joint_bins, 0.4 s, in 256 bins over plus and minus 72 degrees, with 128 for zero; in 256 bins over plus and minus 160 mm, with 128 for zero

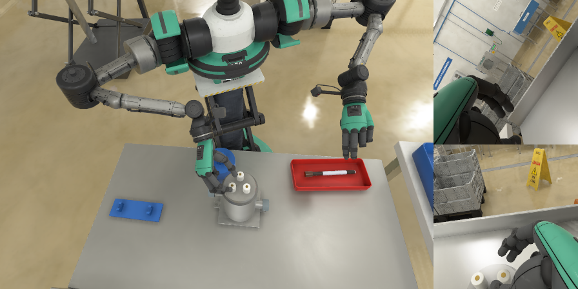R joints 111 66 -110 136 -146 66 -37, 504 -141 255, 45 54 -71, 75 -66 -2, 33, tips 15 23 124, 24 71 125, 6 71 125, -10 41 64, -22 40 58. L joints 86 86 -89 132 27 -29 42, 516 222 251, 58 0 -82, -68 56 -48, 32, tips 15 -23 125, 24 -70 125, 6 -70 125, -10 -40 66, -22 -39 59. Torso joints 246. Base. Camera 775 -201 870, -55 8 -83, 26 96 -8

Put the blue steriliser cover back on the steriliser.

133 98 137 126 154 185 165 143 128 125 128 128 132 128 128 132 128 128 128 129 128 128 128 128 128 128 128 128 128 128 85 128 128 128 128 128 128 128 128 128 128 128 128 128 128 128 128 128 128 128
